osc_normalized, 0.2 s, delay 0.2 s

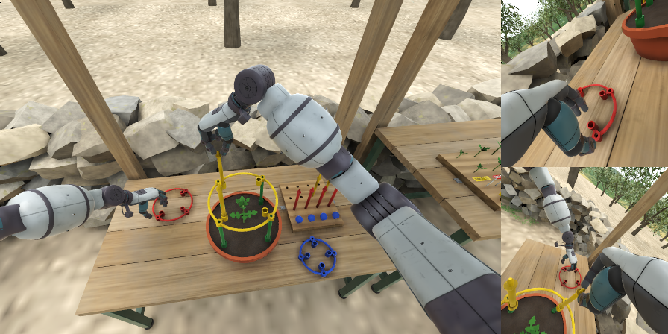R 632 136 470, -1 0 -100, 20 98 0, 3, tips 21 41 153, 24 74 154, 9 55 80. L 646 483 69, 1 0 -100, -88 48 -1, 61, tips 22 -17 153, 34 -98 155, 9 -98 154. Head 3 46. Camera 136 4 909, 70 4 -72, 5 -100 0

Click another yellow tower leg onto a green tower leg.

[-0.001, -0.004, 0.055, 0.000, 0.000, 0.000, 0.89, 0.000, 0.000, 0.000, 0.000, 0.006, 0.000, 0.000, 0.002, 0.037, -0.001, 0.000, 0.000, 0.000, 0.000, 0.000, -0.02, 0.000, 0.000, 0.000, 0.000, 0.000, 0.000, 0.000, 0.000, 0.000, 0.000, 0.000]
